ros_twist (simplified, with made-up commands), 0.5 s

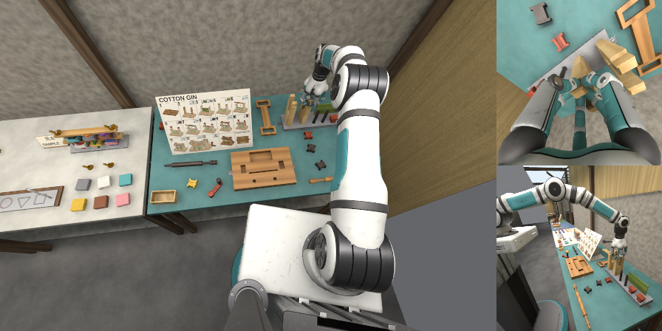R 767 18 992, 0 -1 -100, 96 28 0, 12, tips 0 -12 146, 17 -5 146, 7 13 146, -7 13 145, -17 -4 146. Base. Camera 6 197 1797, 43 7 -90, 16 -99 0

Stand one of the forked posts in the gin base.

twist: {linear: {x: 0.002, y: 0.002, z: 0.001}, angular: {x: 0.00, y: 0.00, z: 0.00}}
gripper: {position: 0.015}
thumb: {thumb_x: 0.000, thumb_y: 0.008, thumb_z: -0.006}
index: {index_x: -0.009, index_y: 0.000, index_z: -0.009}
middle: {middle_x: 0.002, middle_y: -0.010, middle_z: -0.005}
ring: {ring_x: -0.001, ring_y: -0.008, ring_z: -0.004}
little: {little_x: 0.008, little_y: 0.002, little_z: -0.009}
cmd_vel: {linear: {x: 0.000, y: 0.000}, angular: {z: 0.000}}
